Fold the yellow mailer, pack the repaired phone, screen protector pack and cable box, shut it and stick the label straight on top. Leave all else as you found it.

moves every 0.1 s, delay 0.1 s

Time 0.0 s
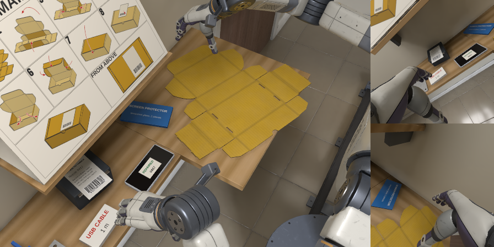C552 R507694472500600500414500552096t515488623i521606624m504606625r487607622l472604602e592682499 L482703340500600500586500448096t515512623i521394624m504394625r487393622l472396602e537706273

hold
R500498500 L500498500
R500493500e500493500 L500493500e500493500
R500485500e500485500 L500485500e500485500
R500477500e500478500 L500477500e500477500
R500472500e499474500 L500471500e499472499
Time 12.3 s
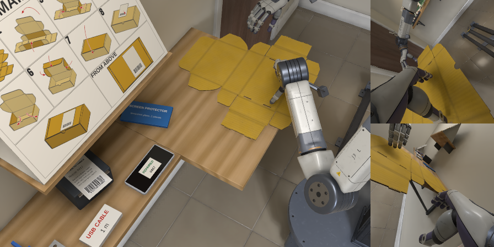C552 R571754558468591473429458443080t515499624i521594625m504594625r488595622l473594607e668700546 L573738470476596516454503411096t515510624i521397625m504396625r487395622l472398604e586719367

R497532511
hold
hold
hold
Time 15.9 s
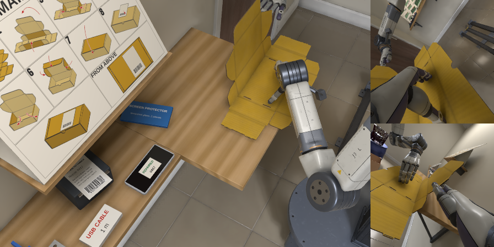C552 R574730538476590464448457426029t555604574i526643597m504653602r482645597l460623585e672695550 L574743473474595518452503412096t513511623i519397625m504397625r487395622l472398604e588719368

R531502483i504502498
R522503487i504501499
R498502501i504501499 Li502499500
R471499517e468502502
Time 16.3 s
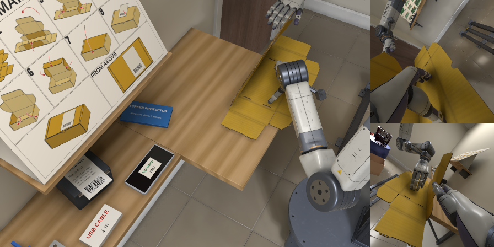C552 R587730531476591466448458425030t555604574i527645595m504653602r482645597l460623585e686694550 L574743473474595518452503412096t513511623i519397625m504396625r487395622l472398604e588719368

R452501527499500501500i502500500e447503502
R449507528498500501500i500499502e443501498
R453516526498501501500i500498503 Lt503498501
R458524525499502501500
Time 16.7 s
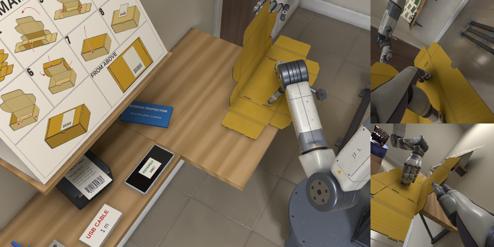C552 R573730538476590464449456426031t555604574i529646594m504653602r482645597l460623585e670695550 L574743473474595517452503412096t512511623i519397625m504396625r487395622l472398604e588720369

R471537524500502501500i499500500
R486542525500502501500i499499501
R509534529499503501500
R527517533498505502500i499499501
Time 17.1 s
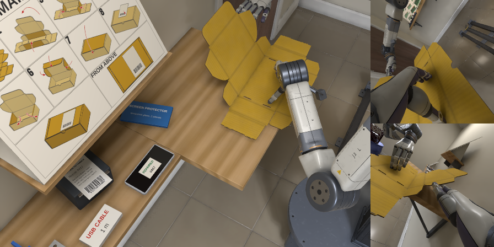C552 R561742547474589462448454428030t555604574i528645596m504653602r482645597l460623585e652695546 L574743473474595517452503412096t513511623i519396625m504396625r487395622l472398604e588719369

R540505536498506502500
R541500534498506502500
R527499523
R510500510499501501500
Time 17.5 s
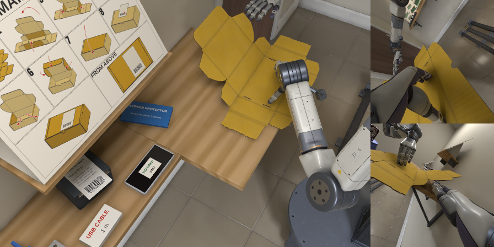C552 R574746560468587462444451433030t555604574i527644597m504653602r482645597l460623585e659696548 L574743473473595517452503412096t513511623i519397625m504396625r487395622l472398604e588719368

hold
hold
hold
hold
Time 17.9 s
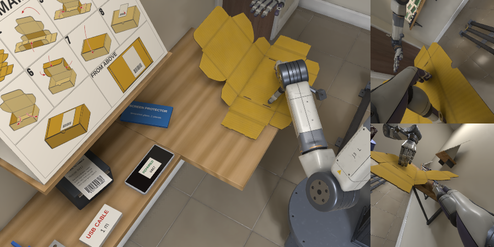C552 R577745562467586462444449434030t555604574i527644597m504653602r482645597l460623585e661695549 L574743473474595517452503412096t513511623i519397625m504396625r487395622l472398604e588719369

hold
R498502501
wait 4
Rt511492504i499495505m500498502
Rt523468520i497488512m500488511r501494506l500499501
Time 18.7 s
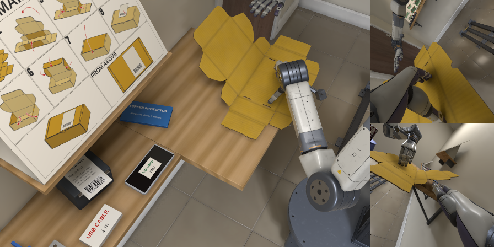C552 R576746563467586462444449434030t555604574i527644597m504653602r482645597l460623585e660695549 L574743473474595517452503412096t513511623i519397625m504396625r487395622l472398604e588719369

Rt515437538i495473522m500475517r503484514l503494507
Rt481414546i495472520m500466517r504477518l508488513
Rt441412532i497480513m500471512r504475516l510485514
Rt448441514i499485507m500479507l508490509
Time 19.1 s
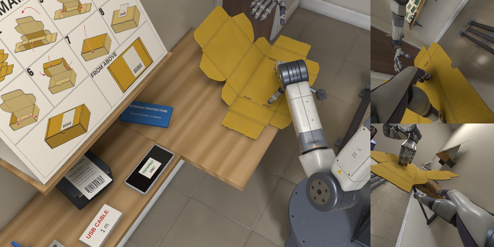C552 R576746563467586462444450434061t573549610i522621617m504629619r485631610l463618591e660695549 L574743473473595517452503412096t513511623i519396625m504396625r487395622l472398604e588719369

Rt464469499m500488503r501485506l504496503
Rt486489497m500493501r501490503l502496503
hold
hold
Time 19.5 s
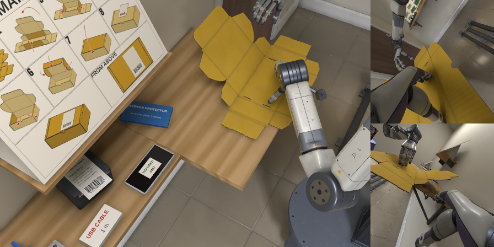C552 R576746563467586462444450434096t518490624i521606624m504607625r487609621l471606601e660695549 L574743473474595517452503412096t513511623i519397625m504396625r487395622l472398604e588719369

hold
hold
R501500498t500502501i500499501m500498501r500498500l500499501 L499507500
R509496487498502501500t500516501i500483501m500487500r500487500l500491505e529506500 L498499500
R519490474497504503500 L496490501499501498500
